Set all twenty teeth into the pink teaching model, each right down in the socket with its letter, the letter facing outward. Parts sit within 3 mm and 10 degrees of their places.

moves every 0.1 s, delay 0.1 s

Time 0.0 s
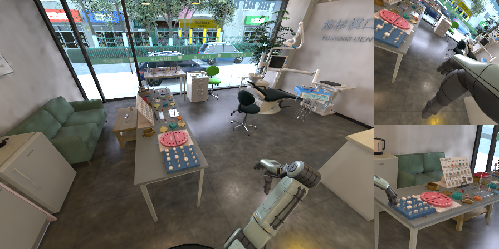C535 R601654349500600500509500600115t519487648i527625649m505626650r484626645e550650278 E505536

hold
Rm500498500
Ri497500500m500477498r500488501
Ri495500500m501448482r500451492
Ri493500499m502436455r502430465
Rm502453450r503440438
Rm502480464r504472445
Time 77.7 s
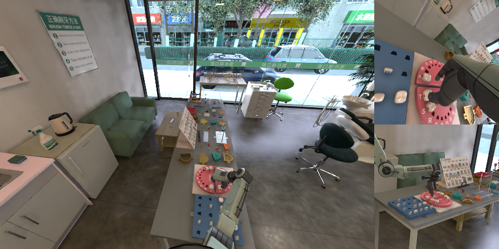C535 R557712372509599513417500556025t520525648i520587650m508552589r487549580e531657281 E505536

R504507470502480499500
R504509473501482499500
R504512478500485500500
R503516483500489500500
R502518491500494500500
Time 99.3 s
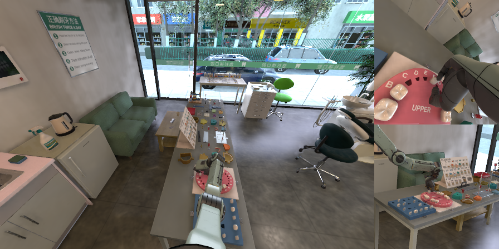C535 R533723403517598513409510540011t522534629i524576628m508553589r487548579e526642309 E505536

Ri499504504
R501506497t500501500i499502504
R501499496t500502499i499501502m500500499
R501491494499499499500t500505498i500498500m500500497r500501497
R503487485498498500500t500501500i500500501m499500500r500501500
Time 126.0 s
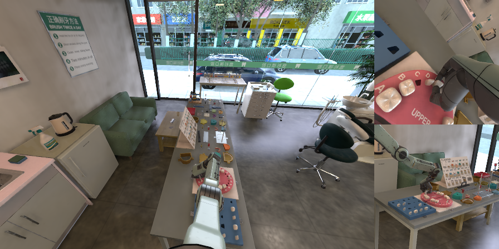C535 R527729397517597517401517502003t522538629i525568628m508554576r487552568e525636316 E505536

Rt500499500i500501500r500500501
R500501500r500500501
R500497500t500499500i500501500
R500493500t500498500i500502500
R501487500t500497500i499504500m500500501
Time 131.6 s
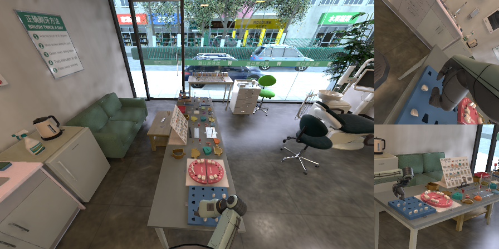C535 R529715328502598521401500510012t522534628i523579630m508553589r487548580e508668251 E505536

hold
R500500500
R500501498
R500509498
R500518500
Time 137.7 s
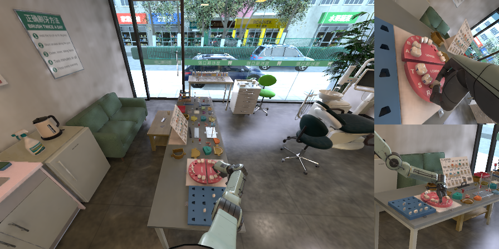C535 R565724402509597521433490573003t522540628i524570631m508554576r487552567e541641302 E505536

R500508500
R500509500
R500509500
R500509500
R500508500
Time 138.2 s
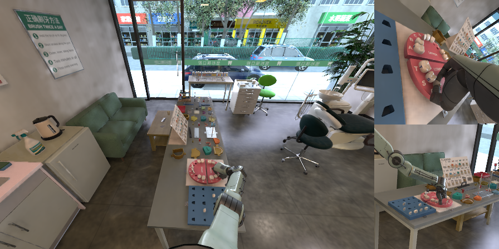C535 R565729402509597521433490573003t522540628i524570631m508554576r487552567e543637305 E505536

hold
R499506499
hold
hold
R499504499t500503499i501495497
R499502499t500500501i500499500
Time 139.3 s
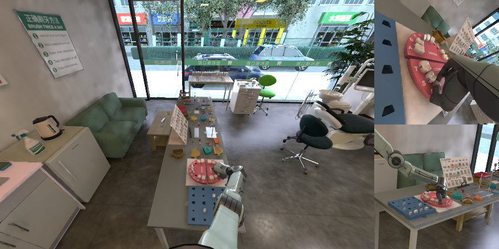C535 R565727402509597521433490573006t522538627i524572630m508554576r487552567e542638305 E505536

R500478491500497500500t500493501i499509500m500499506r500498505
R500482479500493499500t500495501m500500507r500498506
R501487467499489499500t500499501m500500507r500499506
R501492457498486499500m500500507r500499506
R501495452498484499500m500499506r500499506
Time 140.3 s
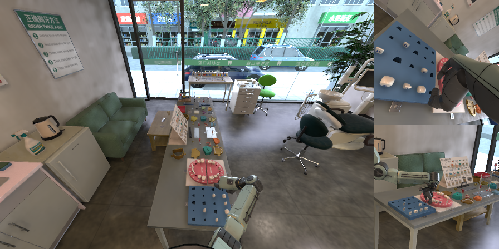C535 R565717363505597522407496537016t522531628i523581630m508553589r487548580e536656281 E505536

R501506458498486498500
R501508463498487498500
R500510467498489499500
R500514474499491500500
R500517482499494500500
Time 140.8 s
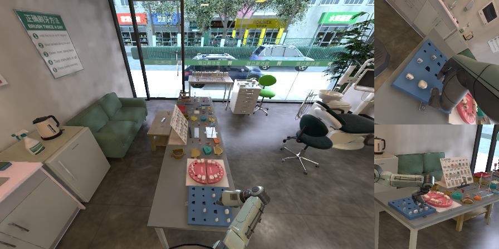C535 R565721342503598522401499514016t522532628i523581630m508553589r487548580e533660272 E505536

R500518490499497499500
R500517497
R500514500
R500511500
R500506500
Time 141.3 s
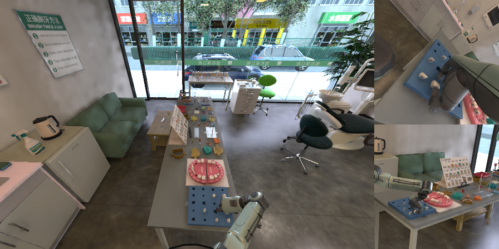C535 R565729338502598521401500510016t522532628i523581630m508553589r487548580e532660270 E505536

hold
hold
Rt500503500i500497500
R501500500t500505500i500496500
Ri500496500
Ri500496500
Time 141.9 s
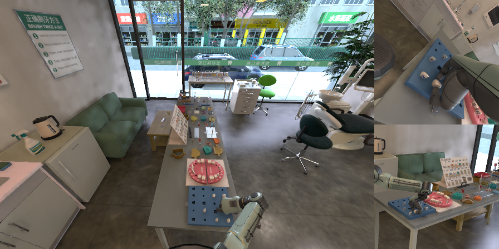C535 R565731338502598521401500510011t522535629i523578630m508553589r487548580e533660271 E505536

Rt500498500i500496500
Rt500497500i500496500
Ri500496500
Ri500496500
Ri501496500
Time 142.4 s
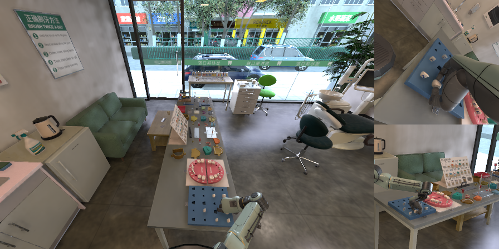C535 R565731338502598521401500510010t522533629i524572630m508553589r487548580e533660271 E505536

Rt500502499i500499499
Rt501506498i501496498m500500497r500501497
Rt501510497i501493496m500500496r500500496
R500498500t501509497i501491496
R500494499t501509497i502489495m500500496r500500497
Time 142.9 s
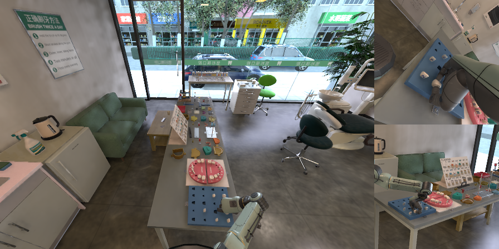C535 R565731338502598521401500510007t522536628i524572630m508553586r487548576e533660271 E505536

R500488500m500500496r500500497
R500481501m500500496r500500497
R497479505500505501500m500500496r500501497
R492483512500512501500m500500496r500501497
R487487519500518501500
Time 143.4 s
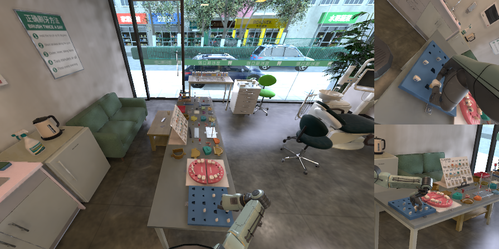C535 R565723339503598521401500514006t523537628i524572631m508553581r487549572e531661270 E505536

R484489523500522501500m500500497r500501497
R483490526501526501500
R481492529501529502500m500501498r500501498
R480493530502530502500t500507498r500502498
R479494531502531501500
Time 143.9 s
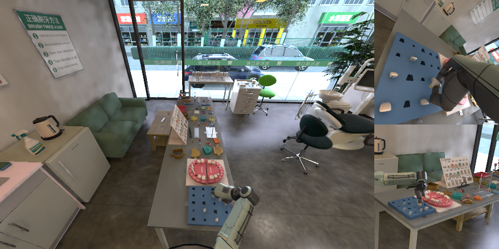C535 R556717354510598517420498560006t523537628i524572631m508553576r487550568e523664265 E505536

R479495530502530501500
R480496528503529501500
R482497526503527500500
R483498524502525500500
R484498523502524500500i502488493
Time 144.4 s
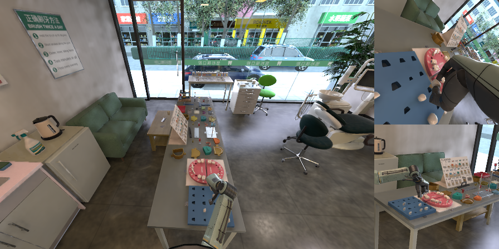C535 R545714369517598512463495593006t522537628i524572631m508554576r487552567e513667260 E505536

R484498522502523500500
R484498521502522500500
R485499520502522499500
R485500520501521499500
R484500521501521500500
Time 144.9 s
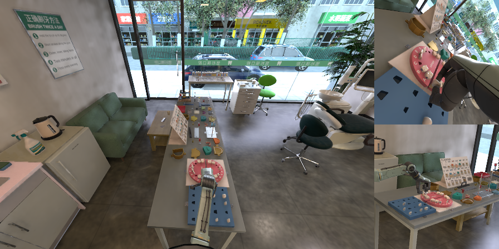C535 R538713379520598507502493600006t522537628i524572631m508554576r487552567e508666263 E505536

R484499521502521500500
R484500521502522499500
R484500521501523499500
R484500521502522499500
R485502519502520499500
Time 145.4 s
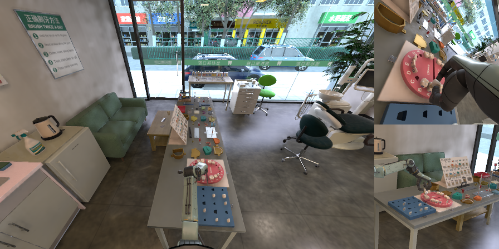C535 R528713392522598499546490588006t522537628i524572631m508554576r487552567e505663276 E505536

R487504517501517500500
R489505514500514500500
R493510509500509500500
R497514504501505500500
R499515501
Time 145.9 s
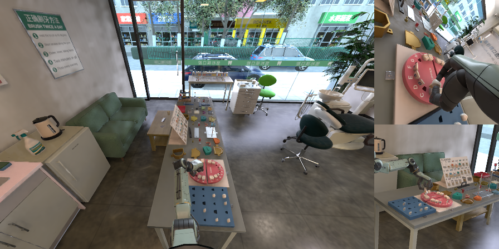C535 R522718399522597494568489573006t522537628i524572631m508554576r487552567e500656291 E505536

R500512500500500500500
R500507499
hold
hold
hold
R500501500
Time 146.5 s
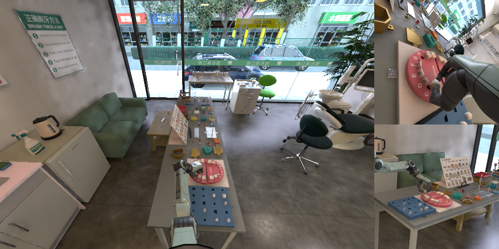C535 R522722399522597495568489572006t522537628i524572631m508554576r487552567e499656293 E505536

R500503500t499507498
R500505499
R500507499
R500509500
R500508500
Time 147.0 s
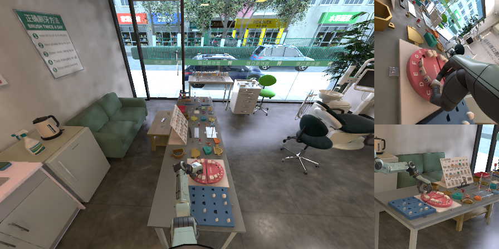C535 R522725399522597494568489572006t521537628i524572631m508554576r487552567e499656293 E505536

R500508500
R500509500
R500509500
R500508500
R500506499
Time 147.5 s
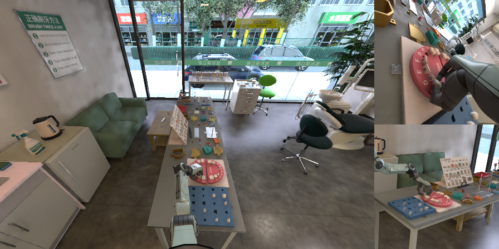C535 R522729400522597495568488572006t521537628i524572631m508554576r487552567e499655294 E505536

hold
hold
R500504499t500503500i501493497
R500502499t501500500i500499500
R500501499t500499500i500501500
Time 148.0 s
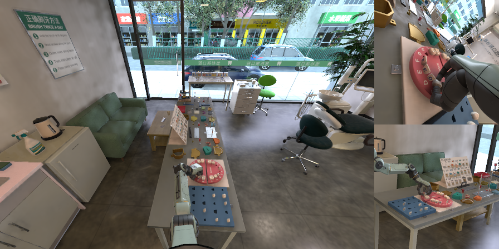C535 R522729400522597495568488572006t521537628i524572631m508554576r487552567e499655295 E505536

R500500499t500499500
R500494499t500498500i500501500
R500487499
R501480496500501500500t500495501i499505500m500500501r500500501
R504478490500504501500t501495500i499508499m500499506r500498505
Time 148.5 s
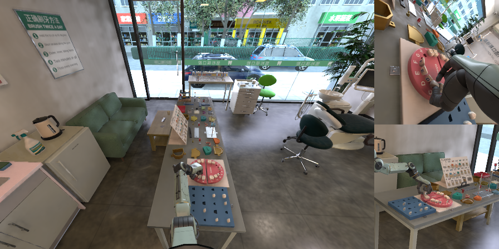C535 R522725399522597495568489572010t521535628i524574631m508554576r487552567e499656293 E505536

R508482478501508502500t501497500i499506499m500498509r500498506
R512488467501511503500t501500500m500498509r500499506
R516494458501514503500m500500507r500499507
R518496453501517503500r500499506
R518497451501518503500m500501503r500499505
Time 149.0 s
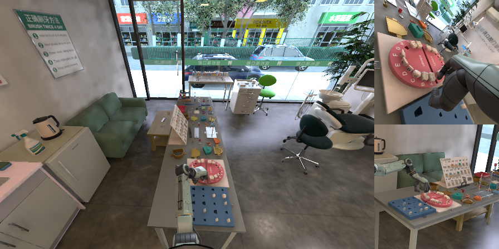C535 R528717382516599494582491557015t522532628i523581630m508552587r487549576e501661281 E505536

R518499450501518504500r500499502
R518501450501517504500
R518501450502517503500
R518502450502518502500
R517504451502518502500
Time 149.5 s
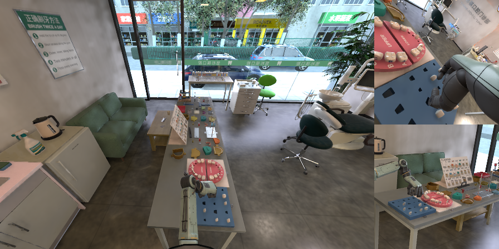C535 R536717357507600494595495531016t522532628i523581631m508553589r487548579e504667261 E505536

R516505454502516502500
R515506458502515502500
R513508463502513502500
R512510467502512501500
R510512473501510500500
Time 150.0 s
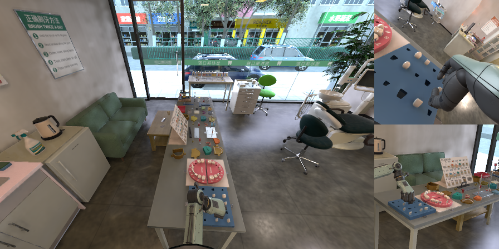C535 R545720332501600499600499499016t522532628i523581631m508553589r487548579e503668244 E505536

R507515480500507500500
R503518489500504500500
R501518497
R500515500
R500511501
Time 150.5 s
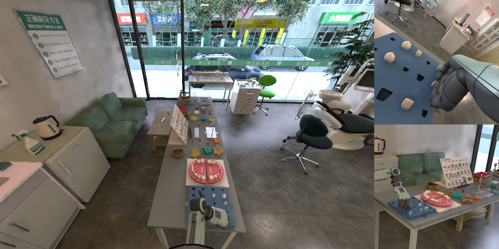C535 R548729324500600500599500490016t522532628i523581631m508553589r487548579e502668238 E505536

R500506500
hold
R500500500
hold
Rt500501500i500499500
R500500501t500505500i500495500
hold
Ri500495500
